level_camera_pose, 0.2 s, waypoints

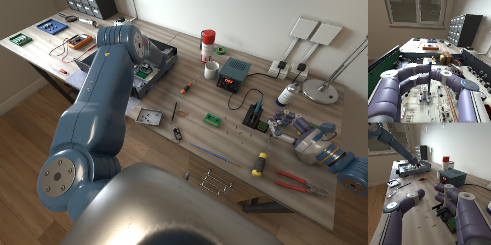R 298 428 268, -56 17 81, 83 0 56, 19, tips 0 -18 145, 12 17 147, -12 18 147. L -313 492 735, -83 16 53, 54 0 84, 0, tips 0 8 131, 12 -7 131, -12 -7 131. Camera 607, -1 86 52, 100 1 0
R575607317444517581583500556019t500500500i500500500m500500500 L422623434417516553554500584000t500500500i500500500m500500500

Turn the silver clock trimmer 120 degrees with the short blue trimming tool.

R575607317444517581582500557019t500499500i500501499m500501500 Lt500475471i500519488m500518489
